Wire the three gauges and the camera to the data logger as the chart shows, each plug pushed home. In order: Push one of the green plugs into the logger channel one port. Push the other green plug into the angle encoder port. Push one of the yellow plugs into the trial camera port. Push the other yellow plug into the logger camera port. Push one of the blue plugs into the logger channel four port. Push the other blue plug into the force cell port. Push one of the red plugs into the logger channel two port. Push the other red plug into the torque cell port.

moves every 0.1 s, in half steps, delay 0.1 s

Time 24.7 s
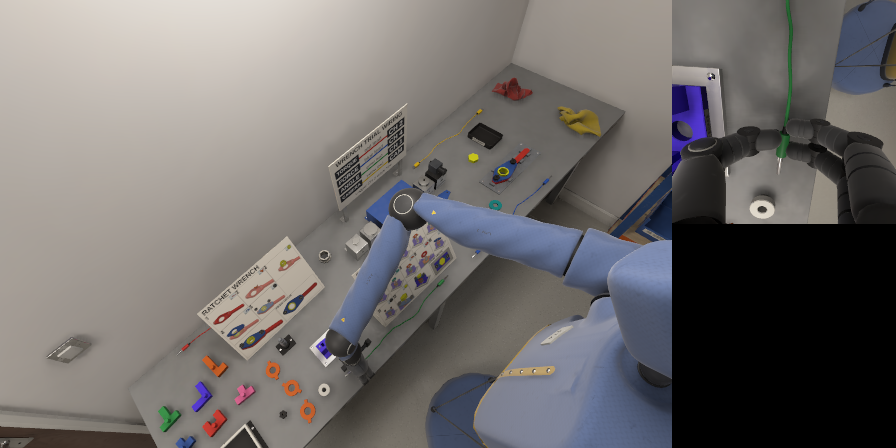C558 R468854312500600500568500427004t500486657i515512659m485513660e520718392

hold
hold
hold
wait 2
R500500500t500517489i500486492m500483491
hold
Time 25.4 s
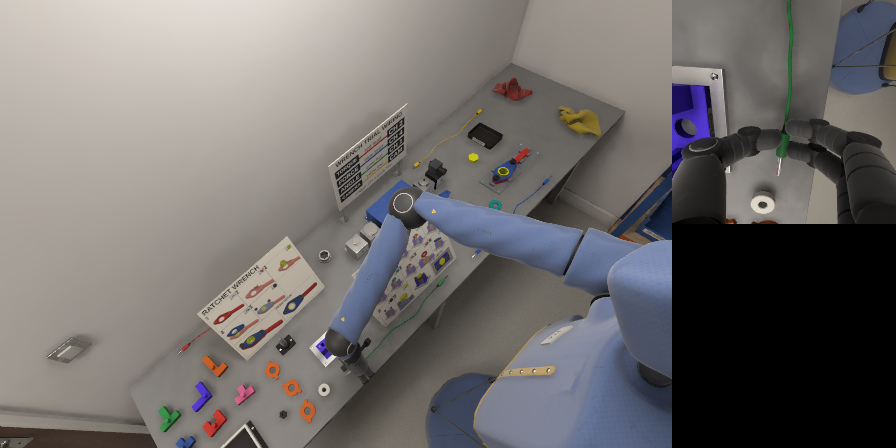C558 R468854312500600500568500427003t500486658i515511659m485513661e520718392

hold
hold
R504484501
R509468504
R514442510500502500500
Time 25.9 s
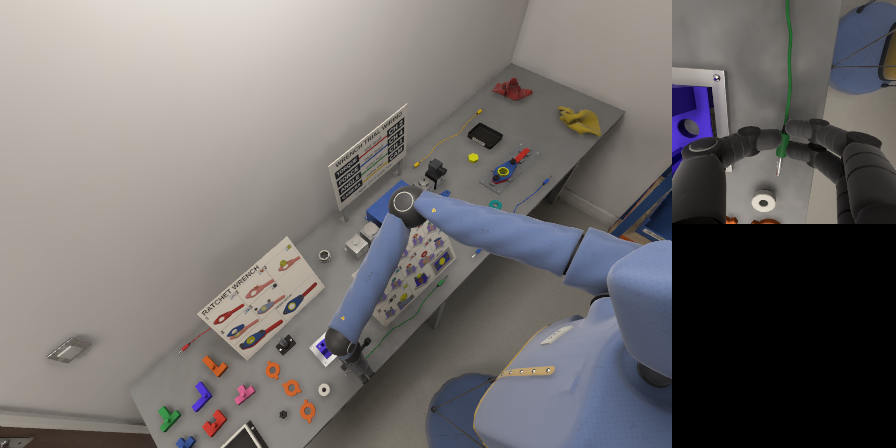C558 R469851313500600500568500427003t500486658i515511659m485513661e521716394

R519420513e513448532
R522402518500502500500e514430534
R526392519
R530388522500502498500
R529388524500504498500
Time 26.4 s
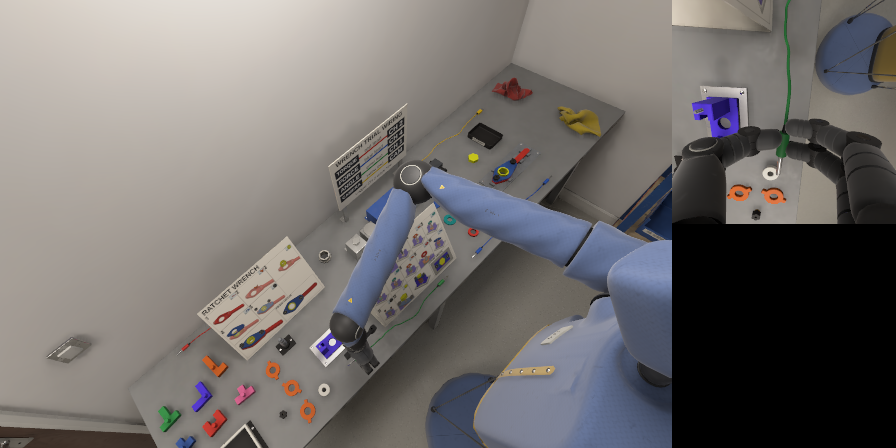C558 R474827317499600500567501426003t500486658i515511659m485513661e525702402

R532388527500504498500
R538390530500504498500e538422538
R545392536500506498500e547422545
R550394539500508498500e556426549
R553396542499508498500e565426551
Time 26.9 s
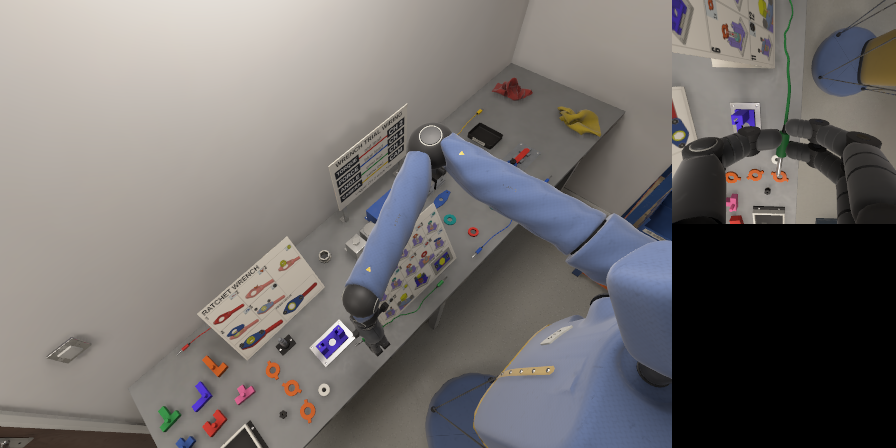C558 R485797327498600500563501422003t500486658i515511659m485513661e535681414

R557400545501508496500e568436550
R558400550501508496500e576432550
R559402552500510498500
R564408555500510498500
R566414556499510496500
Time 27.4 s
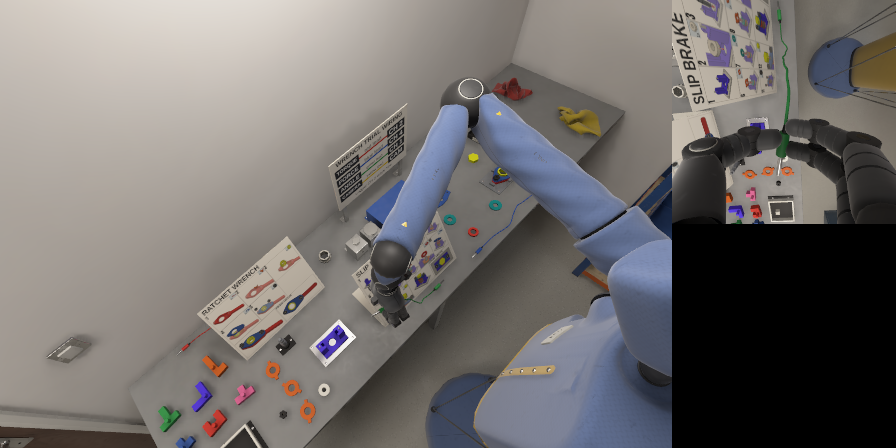C558 R501771341498600500556501417003t500486658i515511659m485513661e556661427

R569418561499512496500
R572422566500514498500e615452543
R576428568500514498500e624456541
R577432571501514496500e630466541
R579438573501514496500e635478538
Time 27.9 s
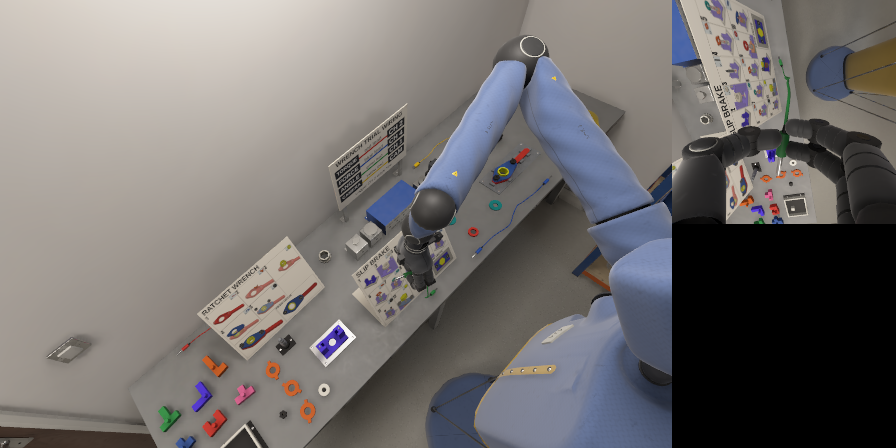C558 R521750359498600500546501411003t500486658i515511659m485513661e586647440

R579442573500516498500e637480528
R580444574500516498500e641484523
R580444576501516496500e643480513
R578450575501514496500e646474502
R578454577500514498500e647472489
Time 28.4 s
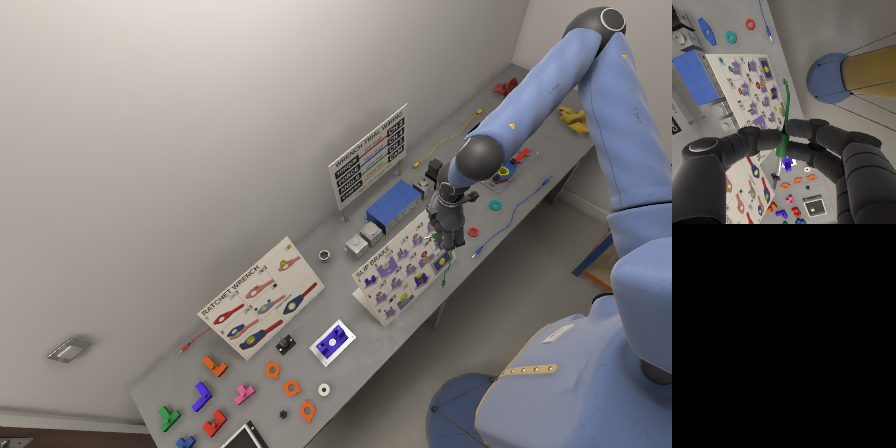C558 R543735381499600500533500406003t500486658i515511659m485513661e625640447

R577458581500516498500e645474483
R572464582500516498500e634478476
R570472582500516498500e623484471
R570476584503516497500e615484467
R566482583502516499500e604486464
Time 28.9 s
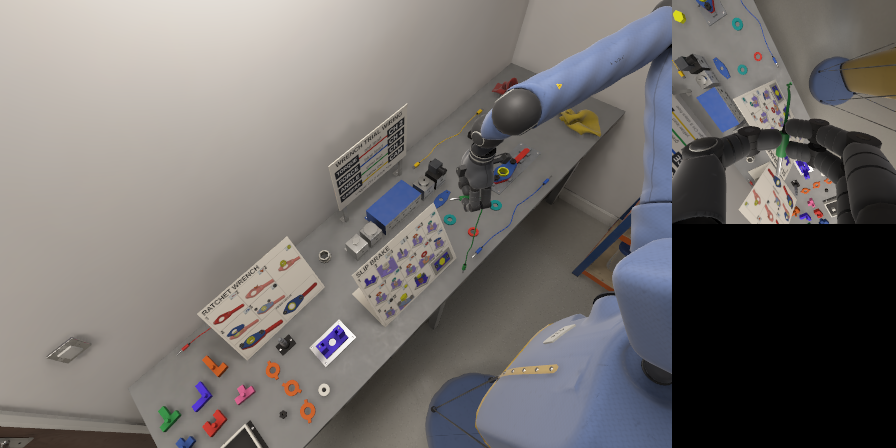C558 R566725407499600500517500402003t500486658i515511659m485513661e669633439

R564486580502516499500e596490464
R564488582502516499500e585492464
R563490584502514499500e575496465
R557490584502514499500e562492466
R551492585503514497500e548492473
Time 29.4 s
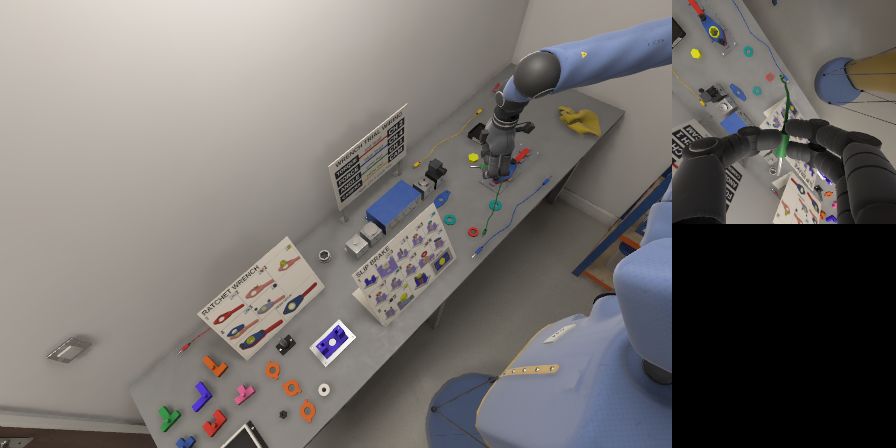C558 R581723428499600499505499400003t500486658i515511659m485513661e689631431

R542494587503512497500e534494480
R536496587502512499500e524496485
R530496586502512499500e515498491
R526496587502510499500e505500497
R520498585505510497500e495502505
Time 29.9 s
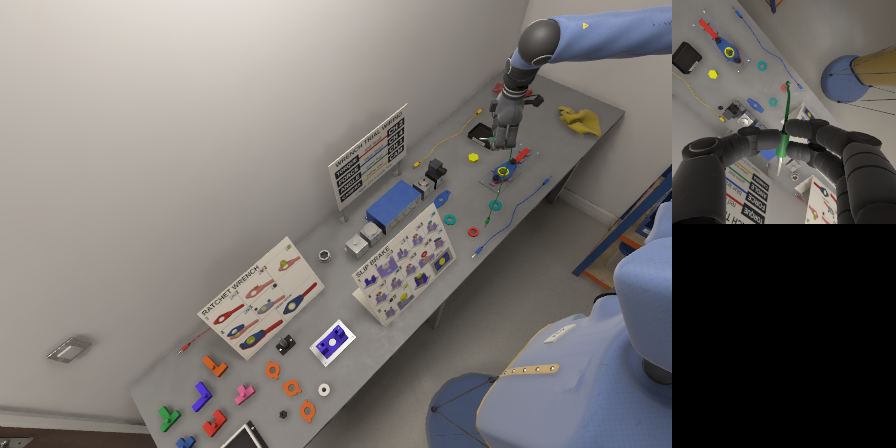C558 R592722452499600499493498400003t500486658i515511659m485513661e697629426

R512498583505508497500e487502509
R509498581502508499500e483502510
R508500574502508499500e483502510
R507498547e488502507
Re497504503
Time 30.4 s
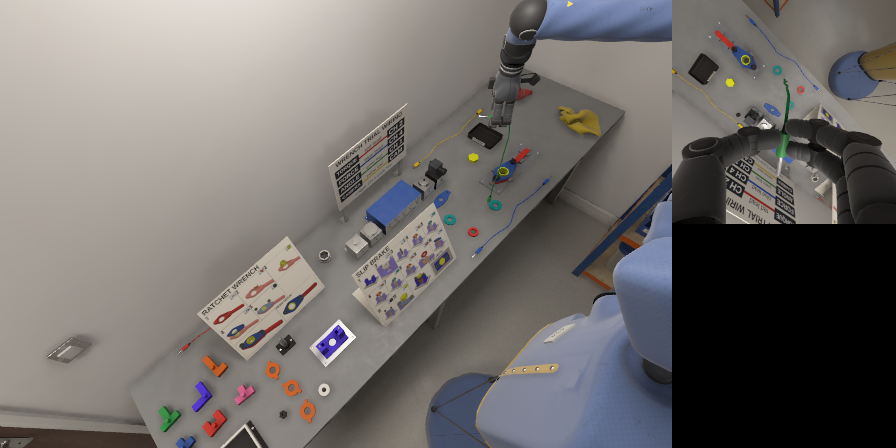C558 R595723475500600499486499401003t500486658i515511659m485513661e693628427

hold
hold
R499496498502500500500
hold
hold
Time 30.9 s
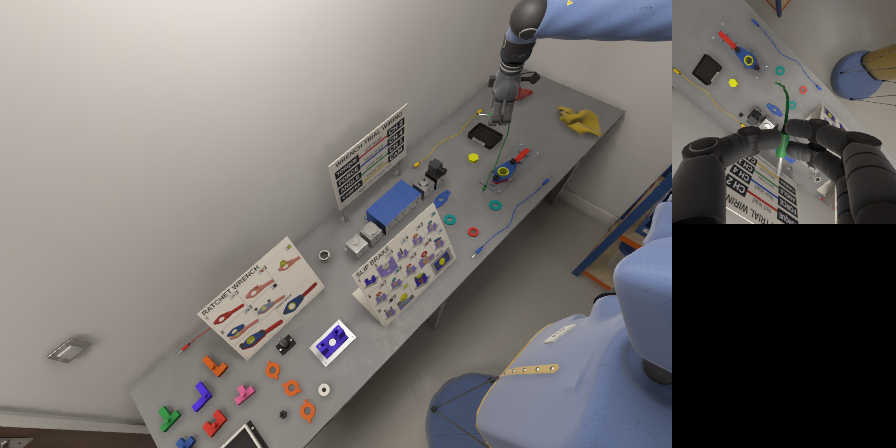C558 R595722475500600500486500401003t500486658i515511659m485513661e693628428

R503498521500502500500
R507498555500506500500
R508502576500508500500
R506506582502506500500
R502522573502506499500
